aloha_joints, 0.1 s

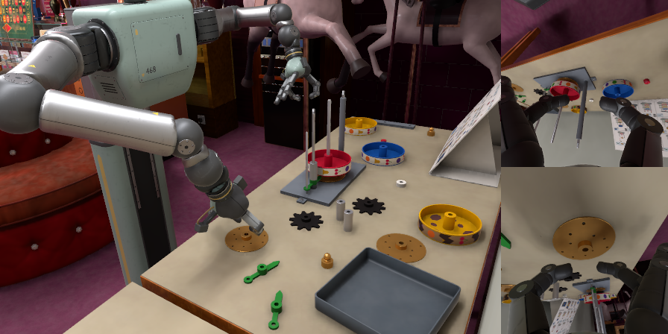R joints 85 53 -107 105 -46 9 -28, 503 -158 842, 3 49 -87, -98 17 6, 33, tips 0 -26 129, 23 103 129, 0 25 131, -23 102 129. L joints 96 115 -92 136 -64 7 -1, 362 412 982, 42 -28 -86, 44 90 -7, 41, tips 0 30 129, 23 -103 129, 0 -29 130, -23 -103 129. Torso joints 729. Base. Camera 1003 -802 1385, -54 73 -43, 82 57 -6
[1.675, 2.005, -1.605, 2.381, -1.120, 0.114, -0.024, 0.33, 0.000, 0.030, 0.129, 0.023, -0.103, 0.129, 0.000, -0.029, 0.130, -0.023, -0.103, 0.129, 1.486, 0.931, -1.872, 1.828, -0.807, 0.165, -0.494, 0.26, 0.000, -0.026, 0.129, 0.023, 0.103, 0.129, 0.000, 0.025, 0.131, -0.023, 0.102, 0.129, 0.729, 0.000, 0.000, 0.000]

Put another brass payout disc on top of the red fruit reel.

[1.675, 2.006, -1.605, 2.381, -1.120, 0.114, -0.025, 0.33, 0.000, 0.030, 0.129, 0.023, -0.103, 0.129, 0.000, -0.028, 0.130, -0.023, -0.102, 0.130, 1.534, 0.826, -1.917, 1.679, -0.898, 0.357, -0.792, 0.26, 0.000, -0.027, 0.129, 0.023, 0.102, 0.130, 0.000, 0.025, 0.131, -0.023, 0.102, 0.129, 0.728, 0.000, 0.000, 0.000]
